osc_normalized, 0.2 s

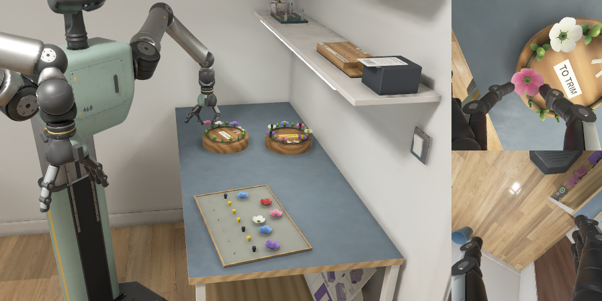R 420 -325 393, 0 0 -100, 0 100 0, 126, tips 0 -75 145, 23 74 147, 0 74 147, -23 74 147. L -26 706 109, -1 -1 -100, 84 54 -1, 34, tips 0 27 145, 23 -99 132, 0 -25 147, -23 -99 132. Base. Camera 1249 -820 944, -54 71 -45, 80 60 -1

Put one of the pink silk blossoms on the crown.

[0.001, 0.002, 0.000, 0.000, 0.000, 0.000, -1.00, 0.000, 0.000, 0.000, 0.000, 0.000, 0.000, 0.000, 0.000, 0.000, 0.000, 0.000, 0.000, -0.011, 0.015, -0.051, 0.000, 0.000, 0.000, 0.52, 0.000, 0.000, 0.000, 0.000, 0.000, 0.000, 0.000, 0.000, 0.000, 0.000, 0.000, 0.000, 0.000, 0.000, 0.000]
